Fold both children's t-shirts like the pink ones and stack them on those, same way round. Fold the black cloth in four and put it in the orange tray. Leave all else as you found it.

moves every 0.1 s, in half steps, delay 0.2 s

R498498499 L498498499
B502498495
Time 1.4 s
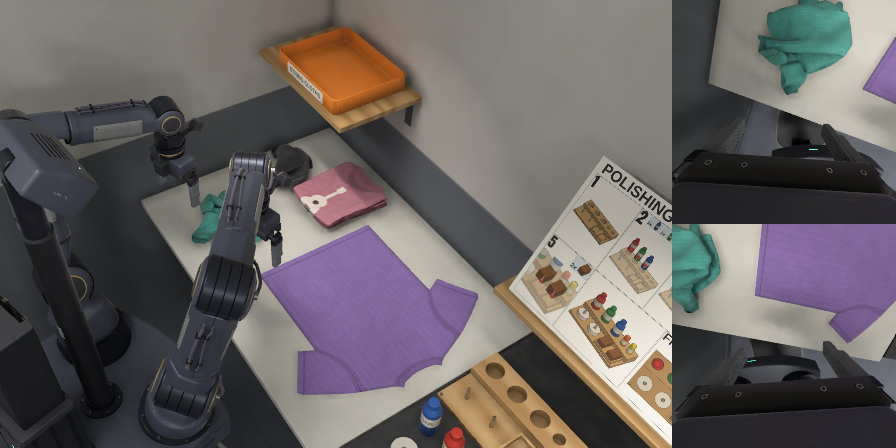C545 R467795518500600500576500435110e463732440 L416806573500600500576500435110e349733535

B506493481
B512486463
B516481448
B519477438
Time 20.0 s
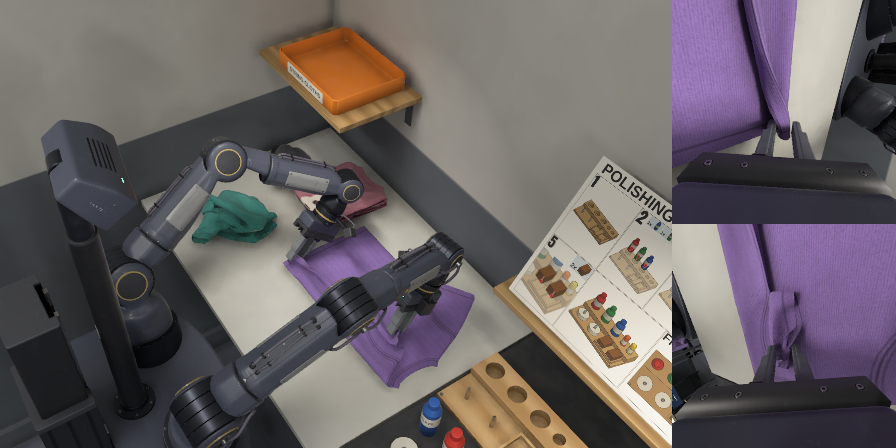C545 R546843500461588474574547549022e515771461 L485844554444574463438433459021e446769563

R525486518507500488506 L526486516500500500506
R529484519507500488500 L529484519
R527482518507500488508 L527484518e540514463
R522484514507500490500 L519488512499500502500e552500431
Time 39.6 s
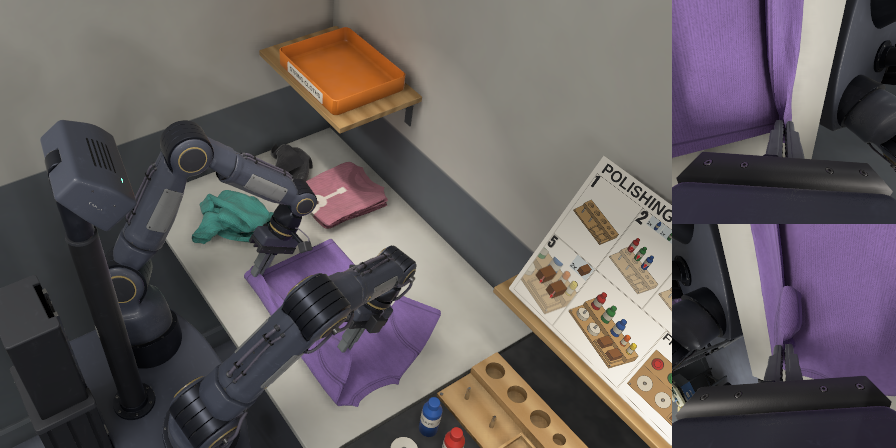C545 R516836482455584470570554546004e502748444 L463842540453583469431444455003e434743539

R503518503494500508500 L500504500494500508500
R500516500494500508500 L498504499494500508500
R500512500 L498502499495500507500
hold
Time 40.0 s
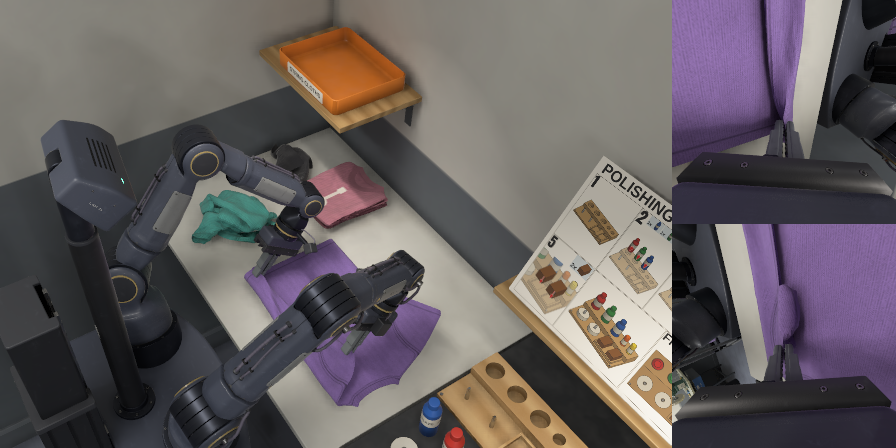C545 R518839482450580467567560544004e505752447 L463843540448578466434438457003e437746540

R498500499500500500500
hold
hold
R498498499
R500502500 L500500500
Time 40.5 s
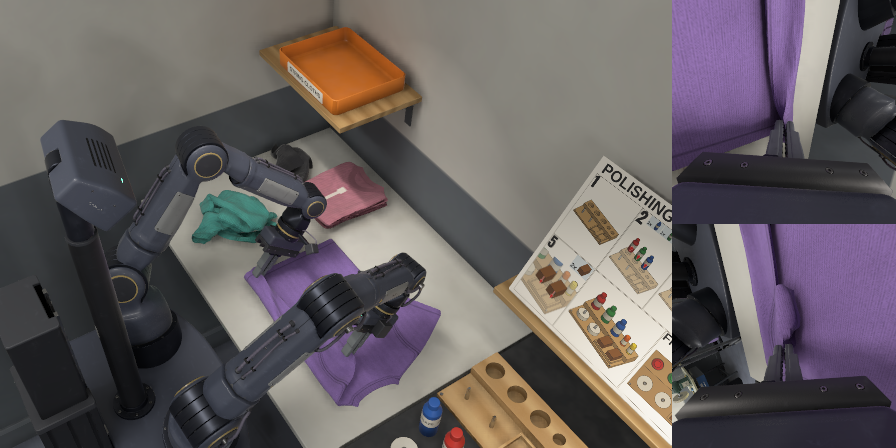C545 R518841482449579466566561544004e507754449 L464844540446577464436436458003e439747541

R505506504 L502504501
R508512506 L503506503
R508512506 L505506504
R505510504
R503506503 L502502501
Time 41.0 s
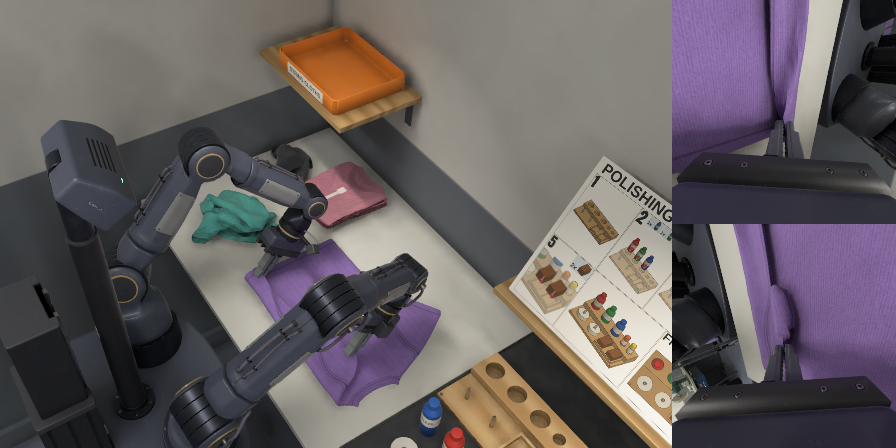C545 R519843483449579466566561543004e508755450 L464845541446577464436436458003e440748541

R502502501500500500510 L500500500500500500510
R500500500500500500505 L498498499500500500505
L498498499
R498498499
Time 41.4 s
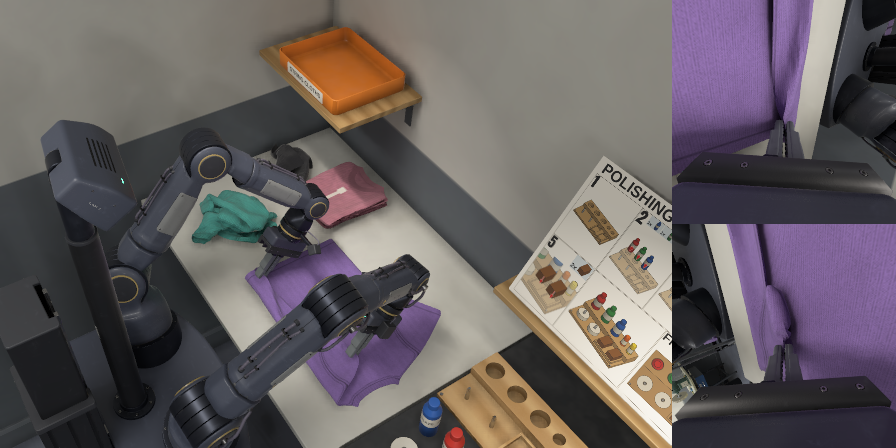C545 R520844484449579466566561544005e509757451 L465845541446577464436436458003e441748542

hold
hold
hold
hold
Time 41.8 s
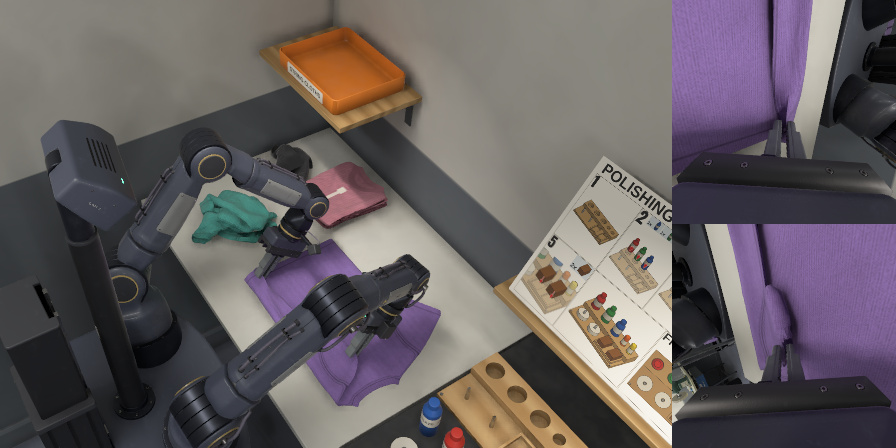C545 R520844484449579466566561543008e509757451 L465845541446577464436436458006e441748542

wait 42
R498500499500500500507 L498498499500500500508
hold
hold
R498498499 L498498499
hold
L498498499
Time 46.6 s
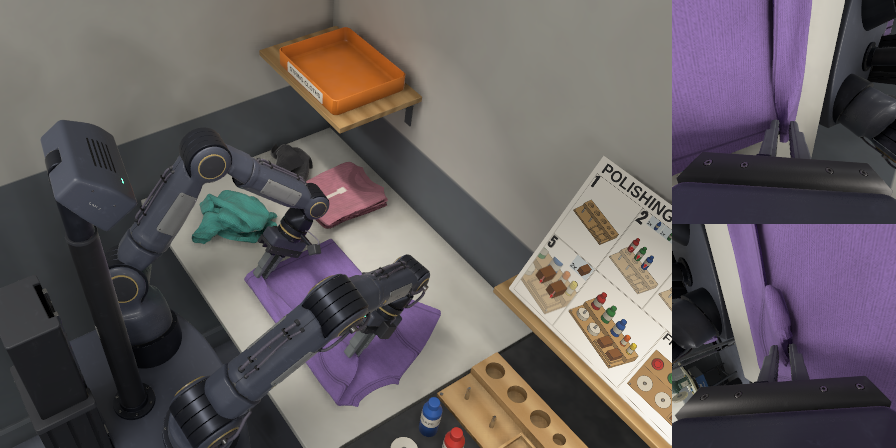C545 R520844484449579466566561543015e509757451 L465845541446576464436436458014e441748542

R498498499500500500507 L498498499500500500507
hold
hold
hold
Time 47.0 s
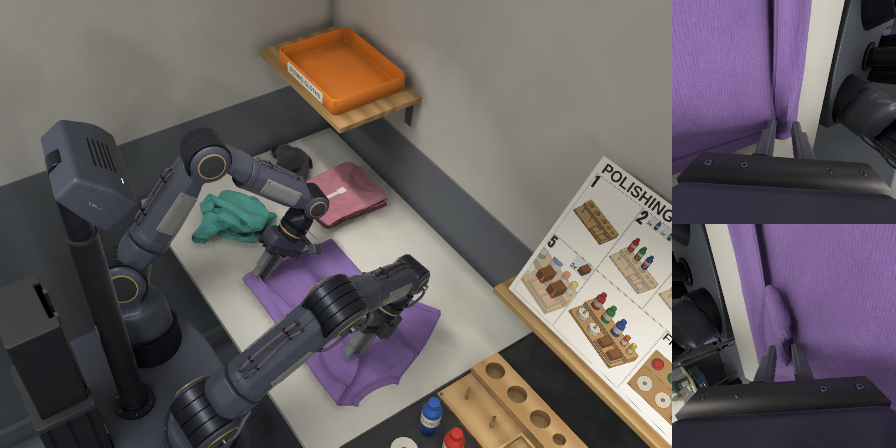C545 R520844484449579466566562543022e509757451 L465845541446576464436436458021e441748542

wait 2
R500498500500500500503 L500498500500500500503
R504496502 L504496502
R507492505500500500504 L508492506500500500504
R511486509 L513488510
R517480512500500500506 L519484512
R522476514 L524482515
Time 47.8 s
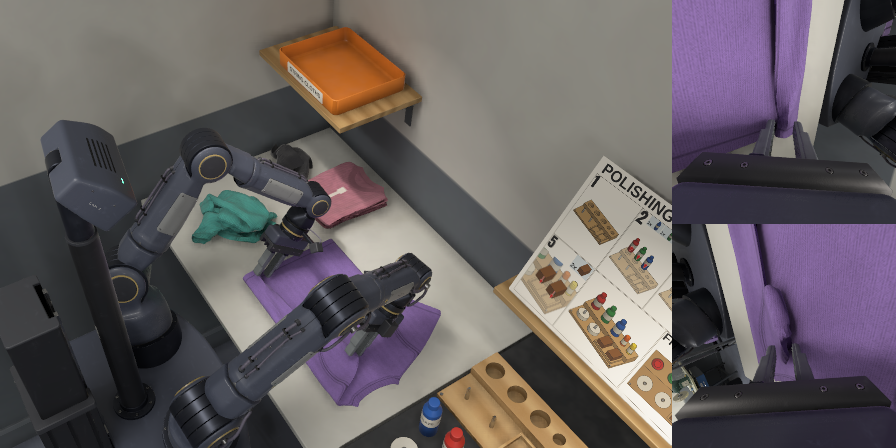C545 R521843485449579466566562543026e509757451 L466844542446576464436435458025e441749542

R527472518 L529478519500500500504
R530468522 L533476523
R525474518 L528480521
L511490509
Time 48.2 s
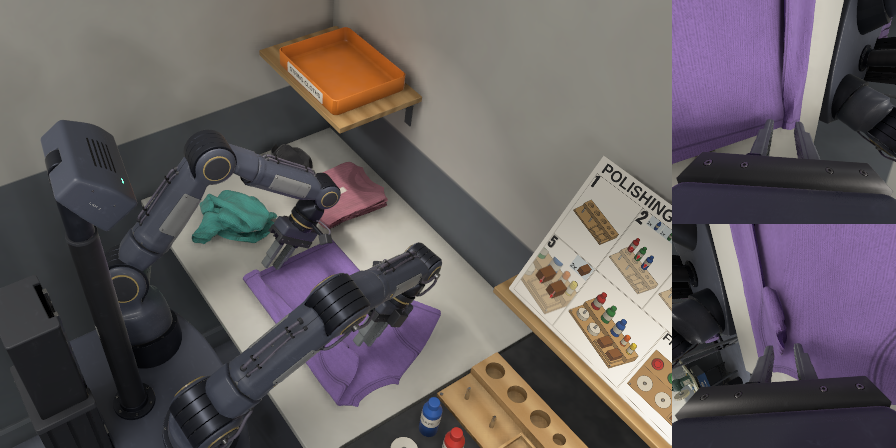C545 R527838489448579466566562543028e510759453 L472840546446576464436435458029e443750542

R500496500 L502496501
hold
hold
R524494515506500492503 L519492512506500492500e503498493
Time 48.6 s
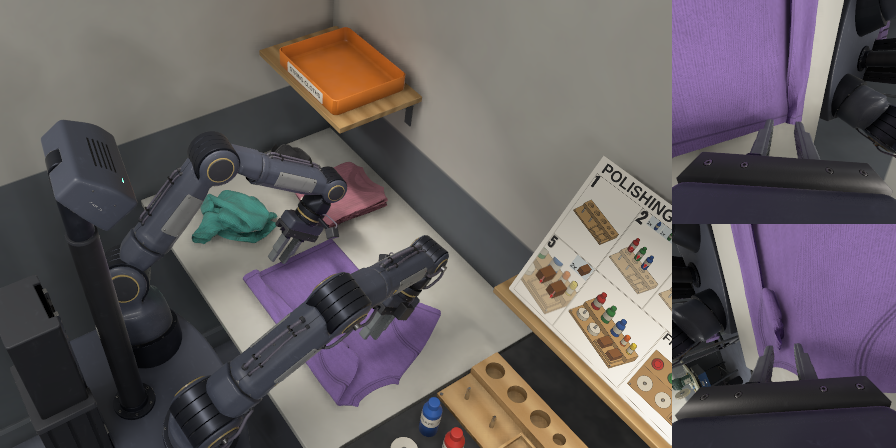C545 R529835490448579466566562543028e511761455 L475838548446576464436435458029e444752543

R549490532512500483500 L536486527512500483503e501498492
R559490539513500480500 L546484533513500480500
R555494535513500480505 L543488532513500480500
R551494533513500480500 L542490529513500480500
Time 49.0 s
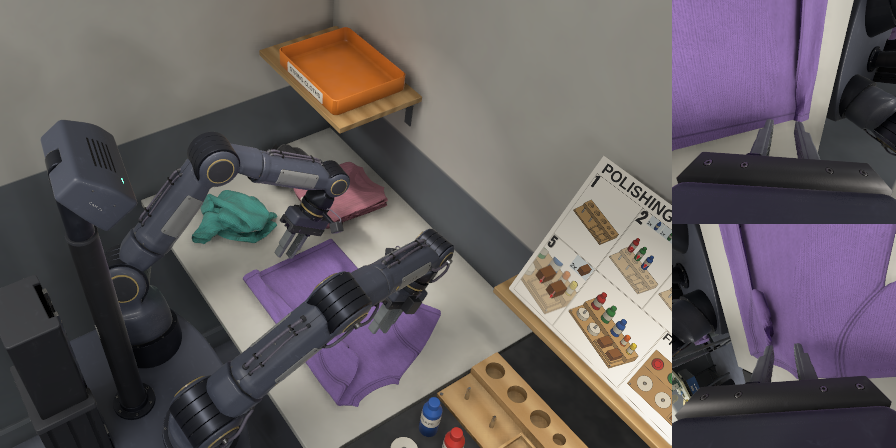C545 R536834495455584470570554547031e511762457 L481836552452582469431443455030e445752542

R549496532513500480500 L540492528513500480500
R549498532513500480500 L538494528513500480500
R546498529512500481500 L535496524512500481500
R543500527510500482500 L535498524512500483500
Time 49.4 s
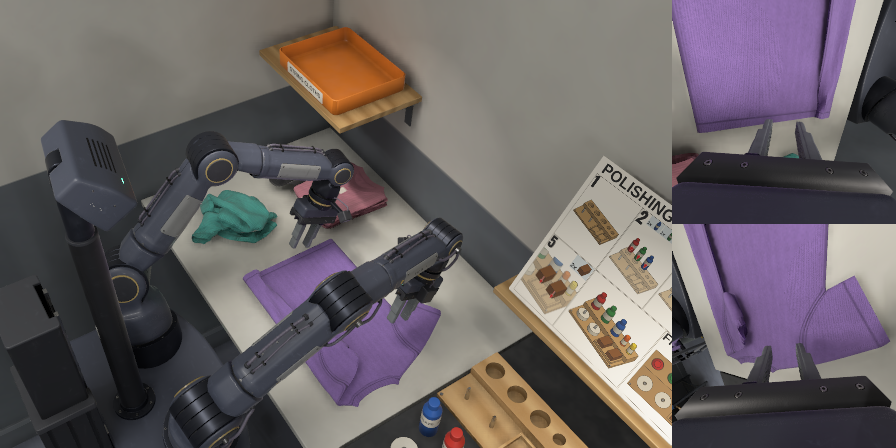C545 R548833502467592479577539551033e512765460 L490834558465591477424458451032e444751542

R541504527508500486500 L533502523509500484500
R541506527507500488500 L532506523508500486500
R539512526508500486500 L530510522508500486500
R537514525510500487500 L531512520508500486500
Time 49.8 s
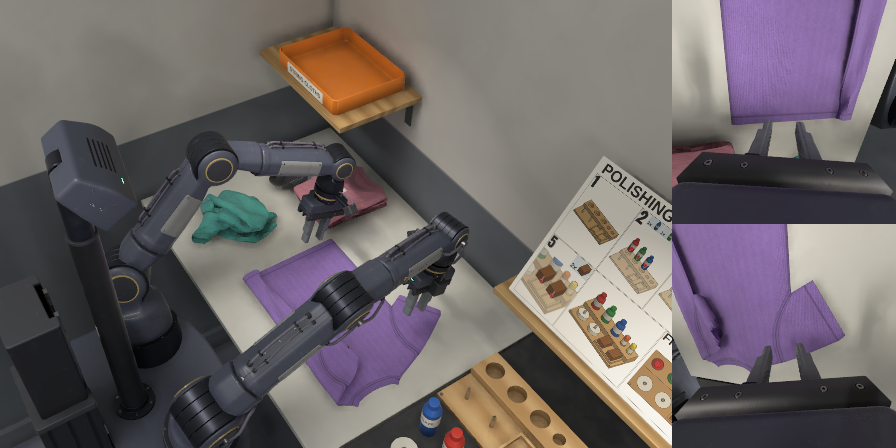C545 R557834508478596485580526553033e513768463 L497834564476596484420471448032e444751542

R535516524509500489500 L529514519511500485500
R536520522507500488500 L529518519511500485500
R532522521507500488500 L525522518508500486500
R531524520508500486500 L523524517508500486500
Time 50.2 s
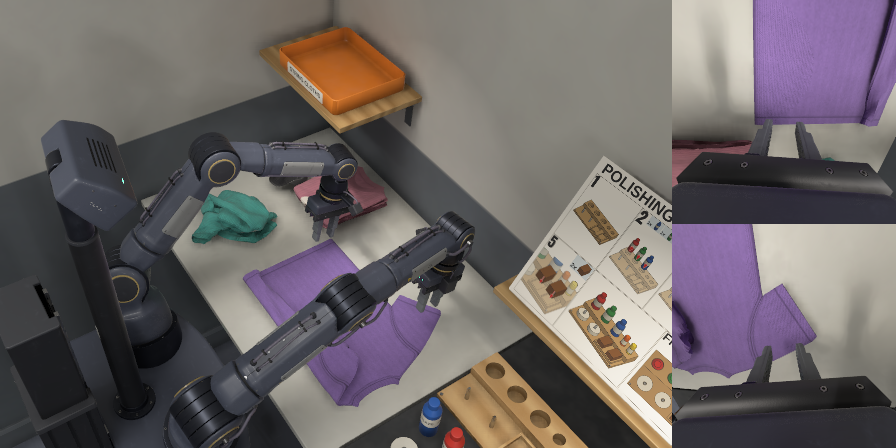C545 R567838514488599492582515555033e515776467 L505838569487599492417485446032e445753543

R525526518507500488500 L521524516508500486500
R516514509505500493500 L511514509506500492500e509504495
hold
R498498499501500498500
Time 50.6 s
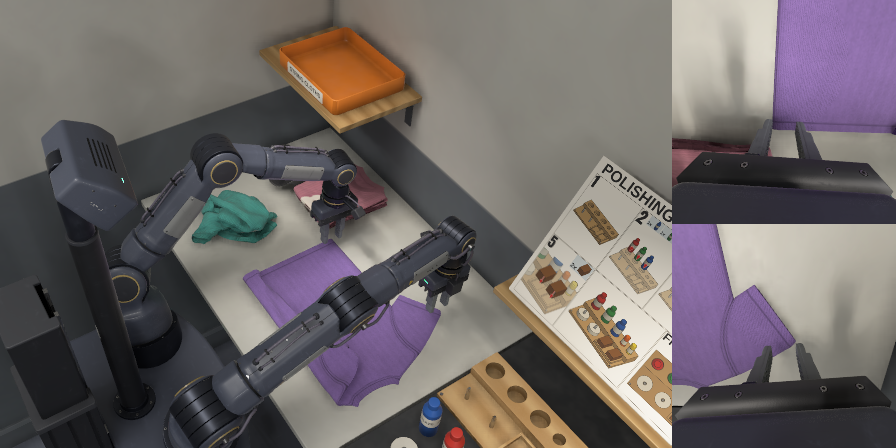C545 R572843518495600496583506555033e516779468 L509843572495600496416494445032e446754543

L498498499
hold
hold
hold
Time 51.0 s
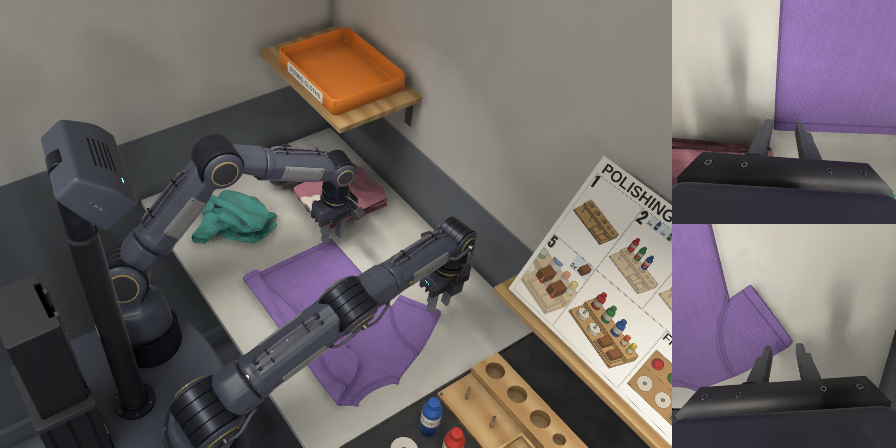C545 R573843518496600497583505555033e516779468 L509843572496600497416495446032e446753542

hold
R497500497
hold
R496498498
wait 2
R496508498 L498508499
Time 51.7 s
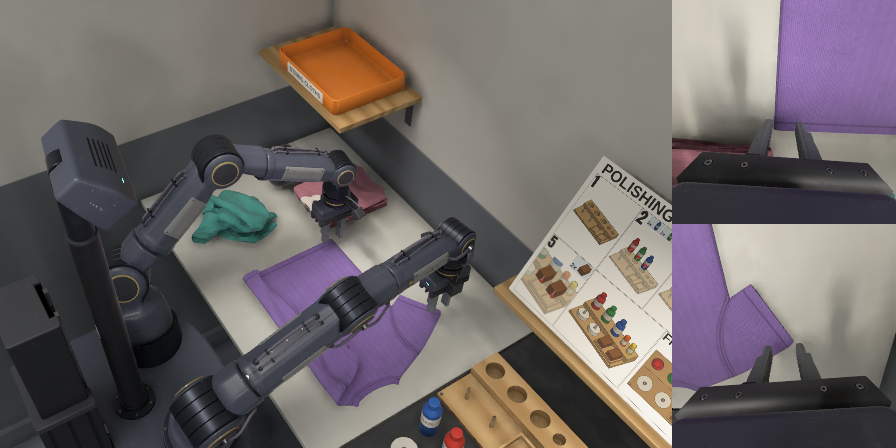C545 R572843518496600497583505555033e516778468 L509843572496600497416495446032e446754542

R495518498 L500518500
R495522498 L499522502
R496518498 L499518502
R496514500 L498516499
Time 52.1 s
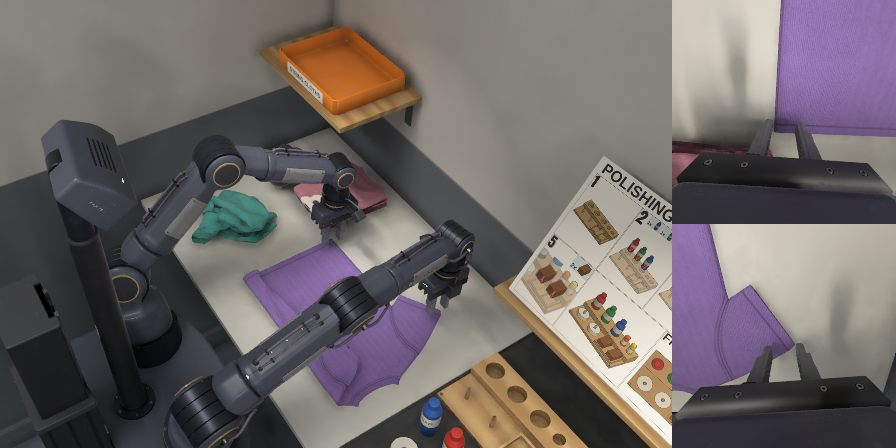C545 R572845518496600497583505555033e516778468 L510845572496600497416494445032e447754543

R496512500 L498512499
R498510499 L498510499
R498508499 L498508499
R498506499 L498506499
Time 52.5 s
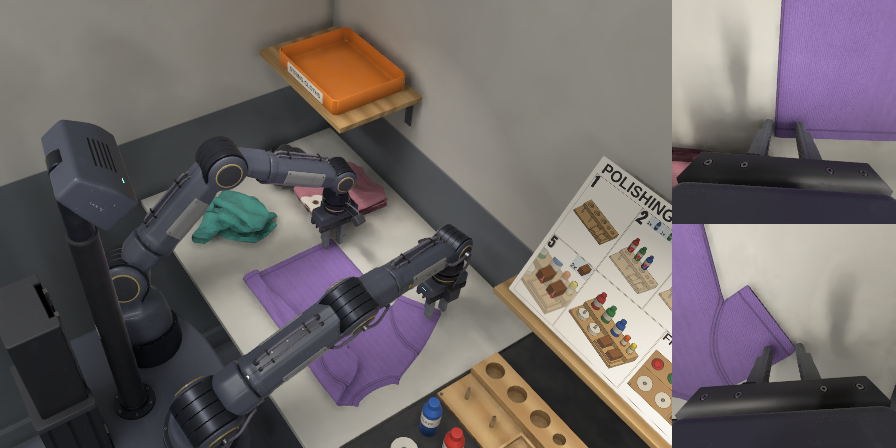C545 R572849518496600497583505555033e516779468 L510849572496600497416494446032e448756543

R496504498 L498504499
R498504499
hold
hold
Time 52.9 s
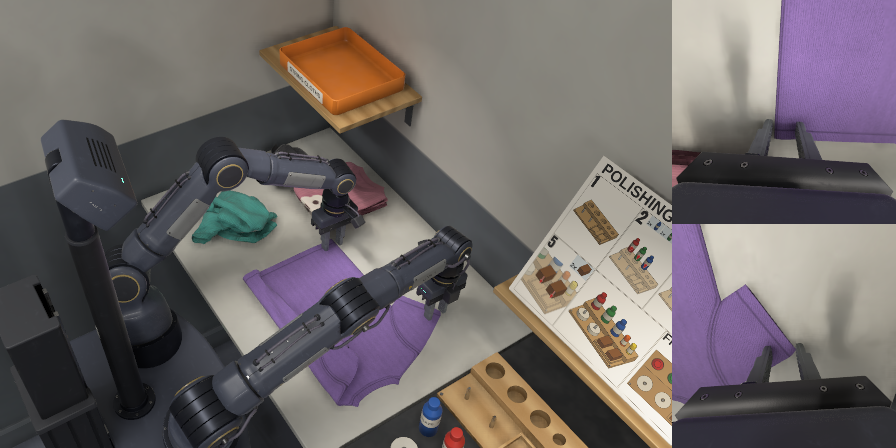C545 R572850518496600497583505555033e516779468 L510850572496600497416495446032e449756544

hold
R495504498500500500495 L496502498500500500496
R493504495500500500490 L495502498500500500490
R492502494 L493502495
R492502494499500502490 L492502494500500500484
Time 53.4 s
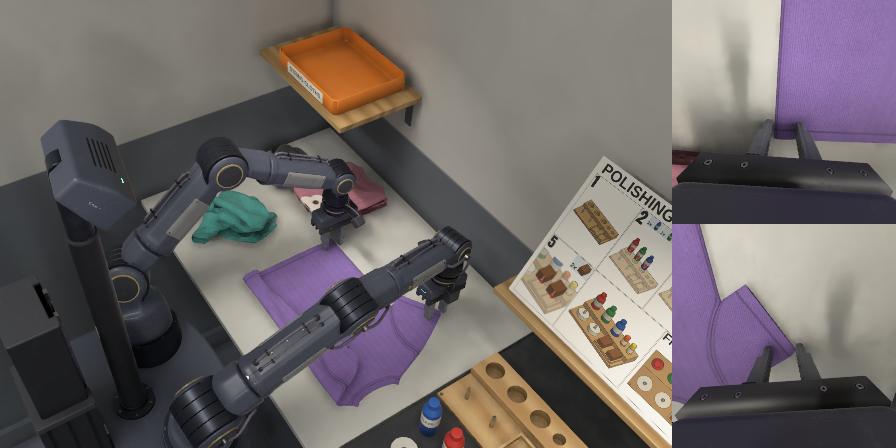C545 R572850518496600497583505555033e516779468 L510850572496600497416495446032e449756544

R492502494499500502494 L493502495
R491502496500500500492 L493502497500500500495
R491502496500500500500 L491502496
R492502494500500500496 L491504496500500500497
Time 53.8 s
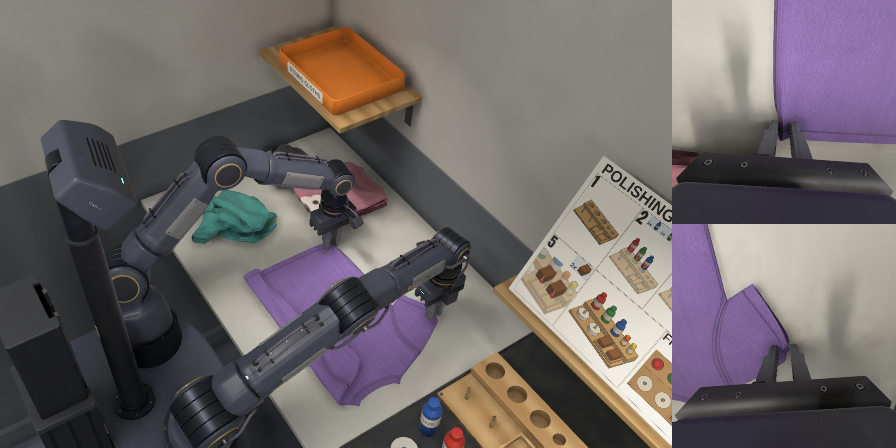C545 R570850517496600497584505555012e516777466 L508850571496600497416495446011e448755543

R492502494 L492504494
R493502495500500500495 L492504494500500500495
R493502497
R493502497 L493504497
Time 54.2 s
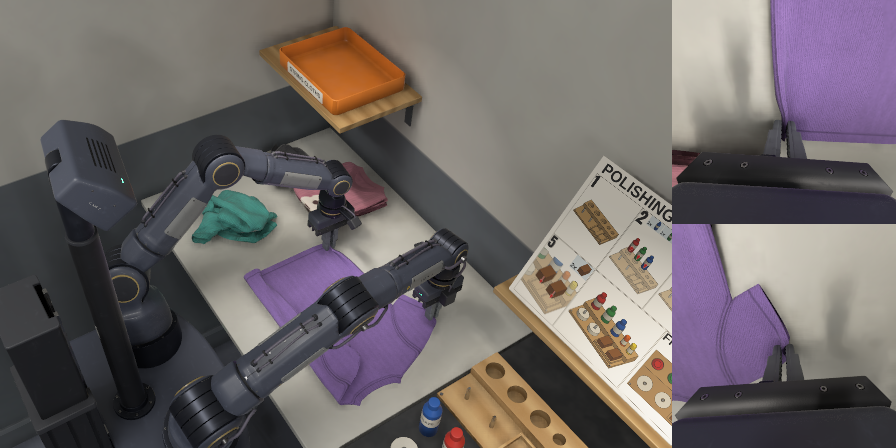C545 R569850516496600497584505555003e516775465 L507850571496600497416495445003e447754543

hold
hold
hold
hold
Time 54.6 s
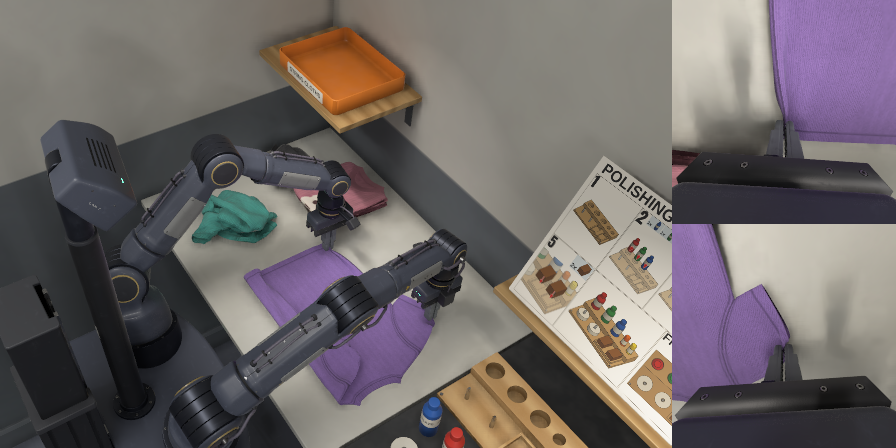C545 R569850516496600497584505555003e515774465 L507850570496600497416495445002e446754543

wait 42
R496492498501500498500 L496500498501500498500
R495482496502500496500 L496498498504500495500
R495470496505500493500 L495494498505500493500
R492466494505500493500 L495492498506500492500
R488464493506500492500 L495490498506500492500
R484462491506500492500 L495488496506500492500
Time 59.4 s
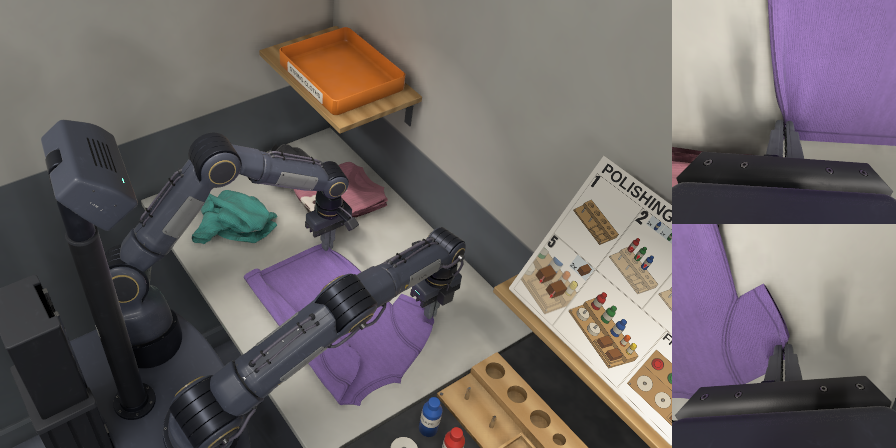C545 R568847516498600499584502555003e514770463 L506849570499600499416498445002e445752542

R481458488506500492500 L493486495507500490500
R476458485506500492500 L491486496507500488500
R469456480507500490500 L490486493507500488500
R464456478507500488500 L488486493507500488500
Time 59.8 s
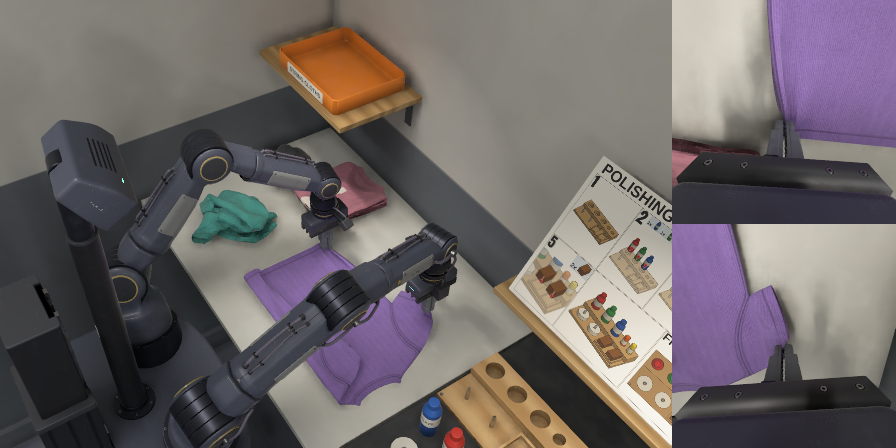C545 R565839514504600503583495555003e510761457 L506847570505600503416506445002e441748540

R457458473507500488500 L486486492507500488500
R453460468507500490500 L484486491507500488500
R449462467507500490500 L482486490507500488500
R444466463507500488500 L481486488510500487500
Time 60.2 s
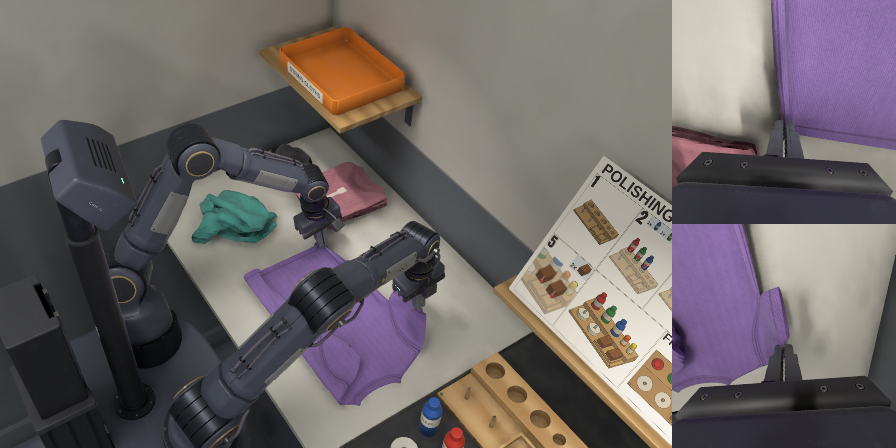C545 R558830509513599508583485554003e502749447 L503844568514599509417517446002e435743538

R441472461507500488500 L480488487510500487500
R438476457507500488500 L480490487508500486500
R437484459507500488500 L480492487508500486500
R437490459507500488500 L480492487511500485500
